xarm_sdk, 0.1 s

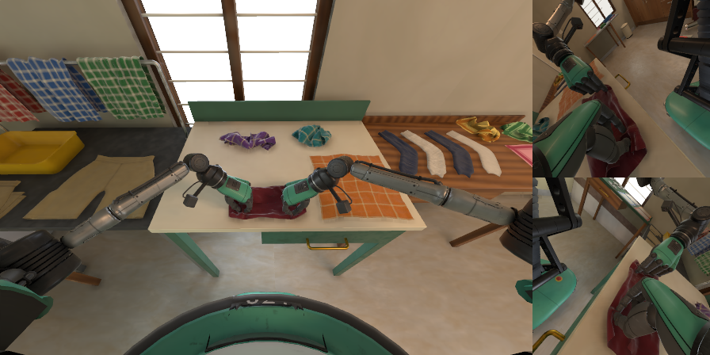R 381 -86 869, 0 -1 -100, -7 100 -1, 0, tips 16 40 122, 16 55 123, 7 45 63, -10 43 56, -22 42 51. L 393 81 864, 0 -1 -100, 14 99 -1, 3, tips 15 -34 123, 16 -60 125, 7 -44 68, -10 -41 60, -21 -40 55. Base. Head 0 48. Camera 95 0 1392, 64 0 -77, 0 -100 0
right.set_servo_cartesian([381.5, -86.4, 869.2, -179.6, 0.2, -176.0])
right.set_gripper_position(0)
right.move_thumb(15.7, 40.1, 122.3)
right.move_index(16.5, 54.7, 123.4)
right.move_middle(6.9, 44.7, 62.9)
right.move_ring(-9.9, 43.3, 56.0)
right.move_little(-21.8, 41.7, 51.0)
left.set_servo_cartesian([393.4, 81.4, 864.5, -179.1, 0.1, 171.9])
left.set_gripper_position(22)
left.move_thumb(15.5, -34.2, 123.3)
left.move_index(16.1, -59.8, 124.6)
left.move_middle(6.6, -43.6, 68.1)
left.move_ring(-9.5, -41.3, 60.5)
left.move_little(-21.4, -40.1, 54.7)
base.move(0.0, 0.0, 0.0)
head.move(0.1, 48.1)

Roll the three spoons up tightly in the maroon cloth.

right.set_servo_cartesian([381.6, -86.6, 869.2, -179.6, 0.2, -176.0])
right.move_thumb(15.8, 47.5, 119.6)
right.move_index(17.5, 47.3, 120.6)
right.move_middle(6.8, 44.6, 62.8)
right.move_ring(-10.2, 42.8, 55.7)
right.move_little(-21.4, 41.6, 51.2)
left.set_servo_cartesian([393.4, 81.6, 862.7, -179.2, 0.0, 171.9])
left.set_gripper_position(109)
left.move_thumb(15.5, -27.2, 124.3)
left.move_index(15.1, -65.4, 125.5)
left.move_middle(6.6, -44.6, 71.8)
left.move_ring(-10.5, -41.3, 62.5)
left.move_little(-20.3, -38.2, 57.2)
base.move(-0.2, 0.0, 0.0)
